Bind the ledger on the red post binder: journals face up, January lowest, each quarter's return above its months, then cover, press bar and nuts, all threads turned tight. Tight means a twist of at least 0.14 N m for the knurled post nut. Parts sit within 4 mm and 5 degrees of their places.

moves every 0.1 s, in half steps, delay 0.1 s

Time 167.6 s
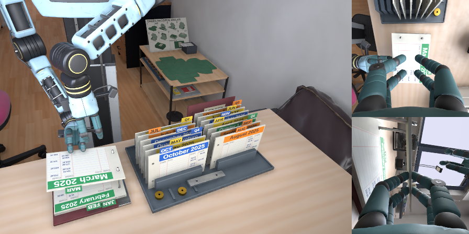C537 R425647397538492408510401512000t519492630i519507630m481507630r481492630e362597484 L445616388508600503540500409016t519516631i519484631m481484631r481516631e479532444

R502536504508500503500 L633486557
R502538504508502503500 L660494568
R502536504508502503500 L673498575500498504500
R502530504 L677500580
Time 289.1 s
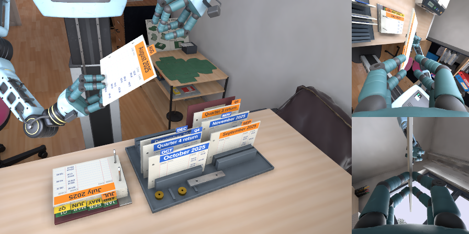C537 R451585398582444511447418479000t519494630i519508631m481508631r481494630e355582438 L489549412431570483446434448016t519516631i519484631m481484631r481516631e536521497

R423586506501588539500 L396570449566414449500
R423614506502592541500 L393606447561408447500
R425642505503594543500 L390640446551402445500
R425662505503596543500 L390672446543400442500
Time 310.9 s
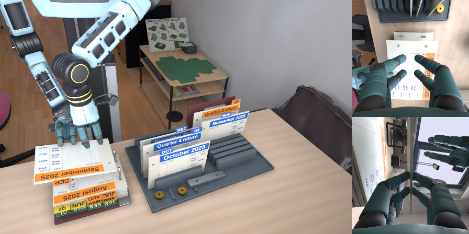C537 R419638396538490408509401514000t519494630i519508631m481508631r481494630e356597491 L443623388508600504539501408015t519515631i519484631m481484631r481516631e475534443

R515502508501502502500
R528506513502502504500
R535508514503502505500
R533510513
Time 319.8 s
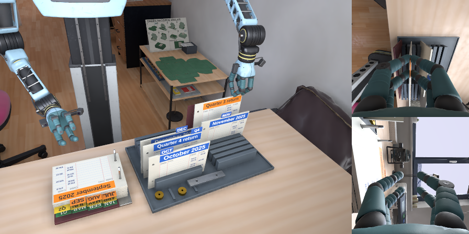C537 R421630400563492423496400507026t519479631i519521631m481521631r481479631e339595488 L562619463500600499543499409000t518505630i519494631m481494630r481506630e537532527

R538430491497442470500 L499310503
R540426490496438469500 L496324500
R541422489496436469500 L488348494502506504500
R543422488495434467500 L468390475499518512500
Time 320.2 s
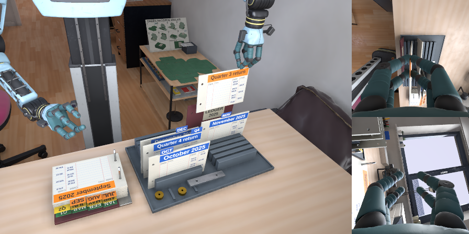C537 R428619399582479446477403505026t519479631i519521631m481521631r481479631e330592470 L562590463500600499543499410000t518505630i519494631m481494630r481506630e534531535

R543422488496434469500 L445428449494536520500
R541426489497436470500 L415462419486554531500
R540428490497440470500 L390482393479570539500
R536436492496446473500 L373490376472580544500
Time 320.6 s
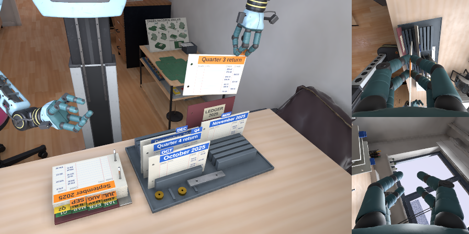C537 R435606397590462478460408495026t519479631i519521631m481521631r481479631e334587451 L552578453488599496523499403000t518505630i519494631m481494630r481506630e536530530

R534440493497452475500 L365490369464584546500
R531446494497458479500 L362480366457584545500
R527452496498462481500 L360472367450582544500
R523458498497468484500 L360460367443578543500e492482395
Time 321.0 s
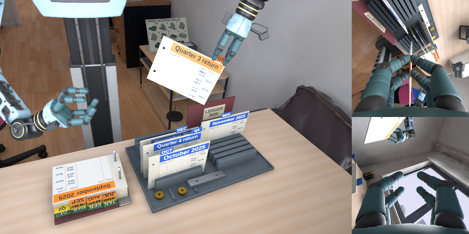C537 R441596396587450502451414484026t519479631i519521631m481521631r481479631e345583441 L531576432461592490478481404000t518505630i519494631m481494630r481506630e538528515

R520466500498472486500 L359452365438574543500e486482391
R515472499499478489500 L361446365431570541500
R511478499498484492500 L362446366428564539500
R506484499499490494500 L371452377429556536500
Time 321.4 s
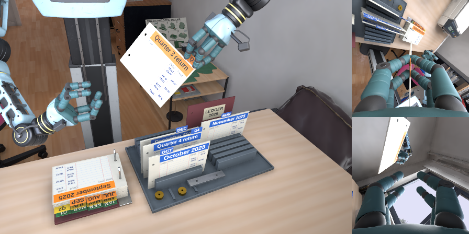C537 R444591396581444516448418477026t519479631i519521631m481521631r481479631e357580436 L508569410436575484451444433000t518505630i519494631m481494630r481506630e537526497

R503490501 L385462393435546531500
L415474423451530523500t500478486i500535472
L444484451467518515500
R498496505500498500500 L471490476482508509500
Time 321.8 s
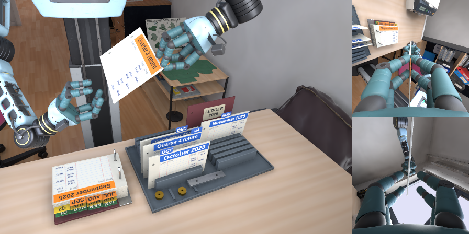C537 R445590395579442518447419475026t519479631i519521631m481521631r481479631e361579435 L491562393421558481449420469000t518506630i519494631m481494630r481506630e531529482

L485494492
L495498498
hold
R496498502
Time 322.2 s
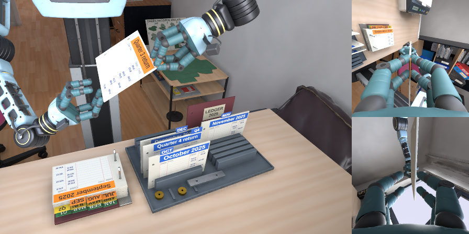C537 R445589396579442519447419475026t519479631i519521631m481521631r481479631e361579435 L488562391419555479451417474000t518506630i519494630m481494630r481505630e530530479

hold
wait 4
R495496504 L497498504
hold
L495498504
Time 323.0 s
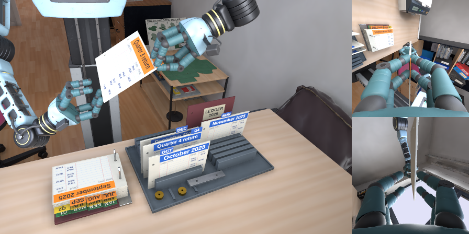C537 R445589396579442519447419475026t519479631i519521631m481521631r481479631e361579435 L488562391419555479451417474000t518506630i519494630m481494630r481505630e530530479

R495498504
hold
hold
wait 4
R499484503498500505500t500505500i500495500m500494500r500505500
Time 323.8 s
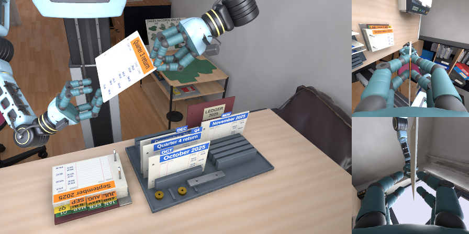C537 R445589396579442519447419475026t519479631i519521631m481521631r481479631e360579435 L488562391419555479451417474000t518506630i519494630m481494630r481505630e530530479

R504468503495498509500
R516458506496498511500t500505500i500495500m500494500r500505500
R524458509497498508500t500505500i500495500m500494500r500505500
R527466510t500505500i500495500m500494500r500505500
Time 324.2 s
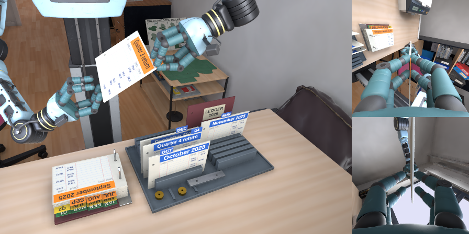C537 R446586396581445521450417476017t519483631i519517631m481516631r481483631e356578433 L488562391419555479451417474000t518506630i519494630m481494630r481505630e530530479

R521478508t500505500i500495500m500494500r500505500
R512488506t500505500i500495500m500494500r500505500
Rt500505500i500495500m500494500r500505500
Rt500505500i500495500m500494500r500505500
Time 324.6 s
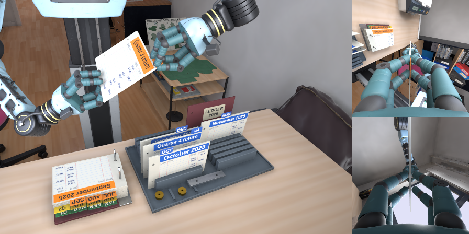C537 R450582397582447521452416476006t519489631i519511631m481510632r481489631e355577432 L488562391419555479451417474000t518506630i519494630m481494630r481506630e530530479

Rt499500500i500495500m500499500r500505500
Rt500505498i500493497m500491496r500508497
Rt500515492i500479488m500476486r500522488
Rt500524485i500467476m500464474r500534475
Rt500526483i500465473m500462470r500536472
Rt500525484
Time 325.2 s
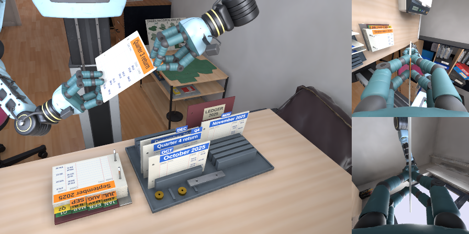C537 R451582397582447521452416476000t519493630i519507631m481506631r481493631e355577432 L488562391419555479451417474000t518506630i519494630m481494630r481506630e530530479

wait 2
L499498503t500489495i500520488m500519489r500482490
L501496502t500499500i500499500m500501500r500501500
L504494503t500502500i500498500m500498500r500502500
L509488505t500504500i500496500m500496500r500504500
L529476510t500508500i500492500m500493500r500507500
L545460516504498498500t500508500i500491499m500492499r500508500
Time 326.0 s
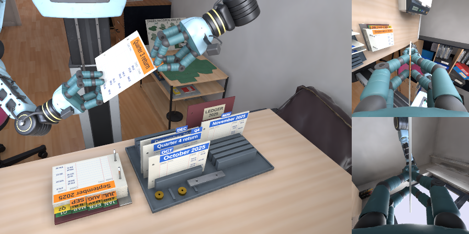C537 R451582397582447521452416476000t519493630i519506631m481506631r481493631e355577433 L489561391419554479451417474001t518508630i519491631m481491631r481508630e530530479

R495498503498502501500 L543448517514490493500t500505501i500494500m500494500
R493498503499508503500 L527444511531482485500i500498500m500497500
R481504502500522509500e445504510 L494448505550466474500r500501501e489442485
R466512503501540515500 L457460498567450464500e478430477
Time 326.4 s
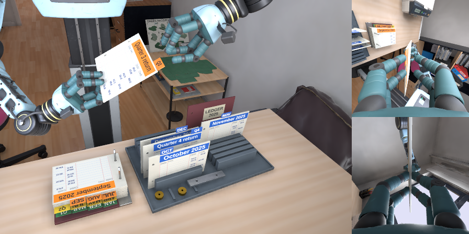C537 R451582397583448520452415477000t519493630i519507631m481506631r481493631e353577433 L496555393421558479450420466015t518516631i519484631m481484631r481516630e531526481

R446534503500560522500 L420492496574434456500t500501500e469428464
R435560507500578529500 L396528492574424451500e456436450
R428594507499588536500 L383570491568416448500e443446436
R428624507500594538500t500524486 L378606489563410446500e422454420
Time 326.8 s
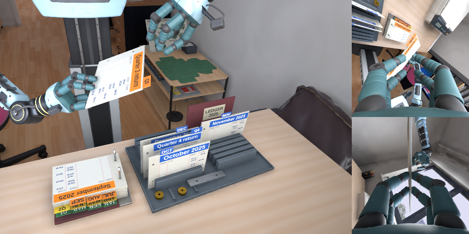C537 R444587396590457494457410491000t519493630i519507631m481506631r481493631e337581441 L487553392443581486454453425015t518516631i519484631m481484631r481516631e527516476

R430654507501596539500 L376644490553404444500e401468403
R430672507501596539500 L375674488545402441500e372490388
R429672505501598539500 L375706488534406442500e343526379
R430662507501598539500 L376728490523412445500e321568383
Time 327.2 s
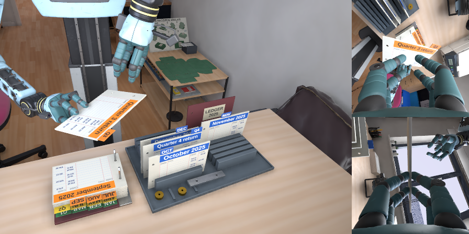C537 R433609396582475448477403509000t519493630i519507631m481506631r481493631e332592466 L467574390477597495492493401016t518516631i519484631m481484631r481516631e512510462

R435636508504588536500 L384726493512432455500e320602406
R448608511503576530500 L395704494504452467500e342624438
R466572512503554521500 L421652497500472482500e386614470
R483542510502534513500 L450600502e432588488
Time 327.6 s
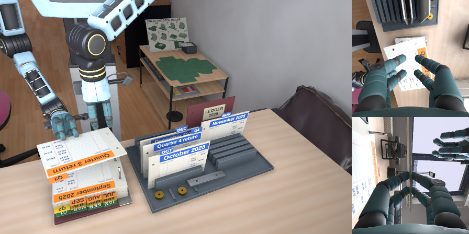C537 R422632395551489415503401515000t519493630i519507631m481506631r481493631e349597489 L450610388505600503533501406016t518516631i519484631m481484631r481516631e484523445

L475552503
R499506503501508502500
hold
hold
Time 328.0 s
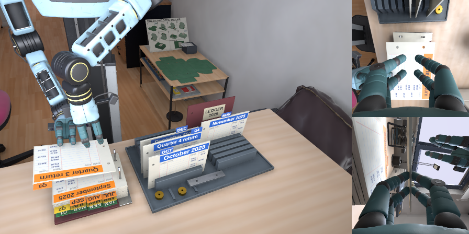C537 R419638396538492408510401513000t519493630i519507631m481506631r481493631e357597493 L443623388508600503538500408016t518516631i519484631m481484631r481516631e476534444

L499500503
hold
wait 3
R503498501 L504498503
hold
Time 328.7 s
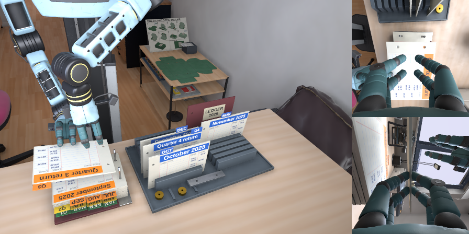C537 R419638396538492408510401513000t519493630i519507631m481506631r481493631e357597493 L443623388508600503538500408016t518516631i519484631m481484631r481516631e476534444

R503498501
hold
hold
R501498502
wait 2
R507500506
R515504508
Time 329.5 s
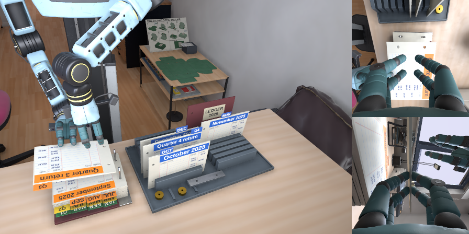C537 R419638396538492408510401513000t519493630i519507631m481506631r481493631e358597493 L443623387508600503538500408016t518516631i519484631m481484631r481516631e476534444

R528508513500502500500
R536510516
R535510517t500523486i500465472r500535472
R527510514500502500500
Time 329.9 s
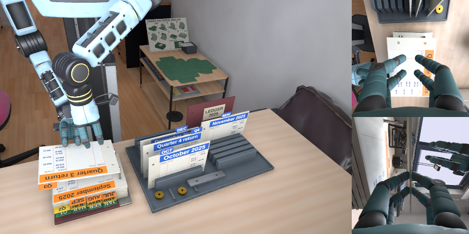C537 R423639397537492407510401513000t519493630i519507631m481506631r481493631e361597492 L443623387508600503538500408016t518516631i519484631m481484631r481516631e476534444

R516512510
R507518506
R501522502
R499524503
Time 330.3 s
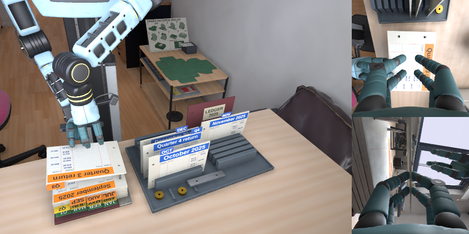C537 R427641399536492407510401512000t519493630i519507631m481506631r481493631e365596491 L444623388508600503538500408016t518516631i519484631m481484631r481516631e476534444

R501518502
R501512502
hold
hold
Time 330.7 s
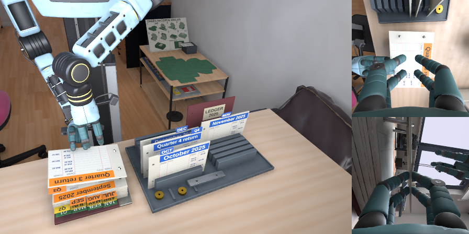C537 R427645399536492407510401512000t519493630i519507631m481506631r481493631e366597488 L443623387508600503538500408016t518516631i519484631m481484631r481516631e476534444

hold
hold
R501502502 L501474502
R501508502503500501500 L505450502
R501516502505500502500 L529444504
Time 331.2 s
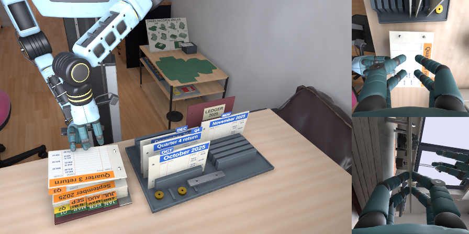C537 R427646399536492407510401512000t519493630i519507631m481506631r481493631e366597487 L443622388508600503538500408016t518516631i519484631m481484631r481516631e476533444

R499524503511502504500 L559456508499498503500
R501524502511502504500 L604474510498498505500
R501520502509502505500 L645488511499496507500
R501512502505500502500 L672496512497496508500
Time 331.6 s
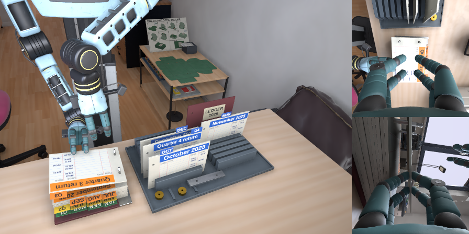C537 R426649399536497407512401508000t519493630i519507631m481506631r481493631e367596487 L451615388507600502539499408016t518516631i519484631m481484631r481516631e485527445

L684504515497496508500
L674514513497496508500
L654526513498496505500
R499498503500500500500 L612538511e546536531
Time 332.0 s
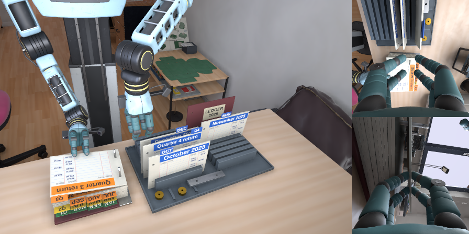C537 R427651398535500406513401505000t519493630i519507631m481506631r481493631e368596487 L480615389502600501541500409016t518516631i519484631m481484631r481516631e504526453

L572542508499498503500e523538516
Rt500522487 L536536505e507530506
L515524504e500520500
Le499516498
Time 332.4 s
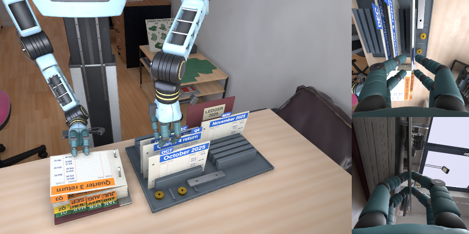C537 R427651399535500406513401505000t519493630i519507631m481506631r481493631e368596487 L495622390499600500542501409016t518516631i519484631m481484631r481516631e510531457

hold
L498500501
hold
hold
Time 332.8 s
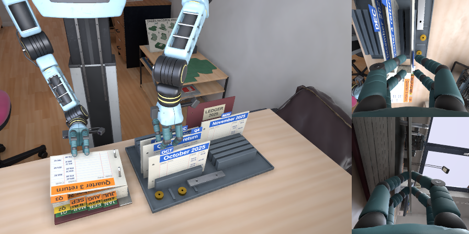C537 R427651399535500406513401505000t519493630i519507631m481506631r481493631e367597487 L496623390500600500542500409016t518516631i519484631m481484631r481516631e511532457

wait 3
L497498504
hold
L496498502
L496498502
hold
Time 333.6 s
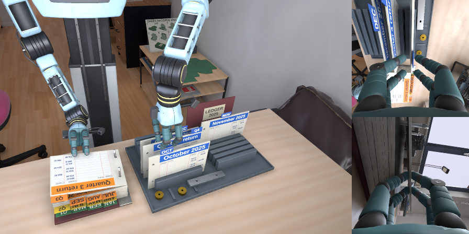C537 R427651399535500406513401505000t519493630i519507631m481506631r481493631e367597487 L496623390500600500542500409016t518516631i519484631m481484631r481516631e511533457

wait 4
Rt500512494i500480488m500478487r500520488 L502504499t500495500i500504500m500504500r500496500
Rt499500500i500499500m500501500r500501500 L504512494499498498500
R497500504t500498500i500502500m500502500r500498500 L504528494m500504500
R491500504t500496500i500504500m500504500r500496500 L502542495t500495498i500508498m500507498r500491497
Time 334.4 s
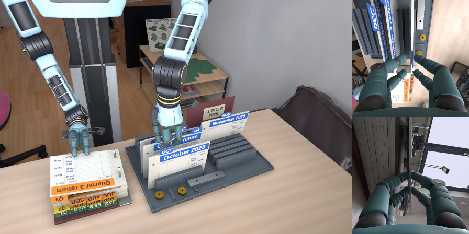C537 R427651399535500406513401505000t519492630i519507631m481507631r481492631e367597487 L496624390500600500542500409010t518513631i519486631m481486631r481513631e510533456

R475498508t500493500i500507500m500508500r500493500 L501542497t500499500i500501500m500501500r500499500
R454498511t500493500i500508499m500508499r500493499 L498534501
R438498514m500506499r500494499 L499518503t500502501
R433498516i500502500m500502500 Lm500499501
